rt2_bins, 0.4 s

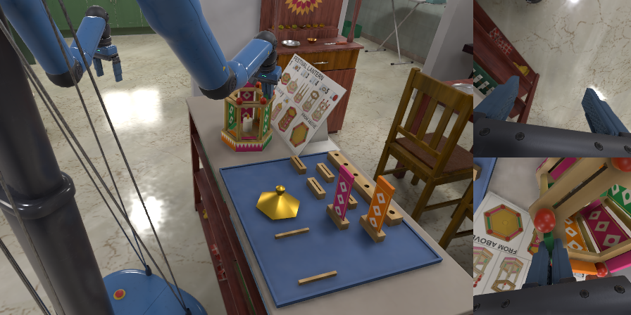R 695 -191 1027, 34 2 -94, -5 100 0, 9. L 482 418 1041, 0 0 -100, 0 100 0, 94. Base. Camera -376 -631 1535, 72 38 -57, 49 -87 3

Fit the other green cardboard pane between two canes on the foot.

0 128 128 128 128 128 128 169 128 128 128 128 128 128 0 128 128 128
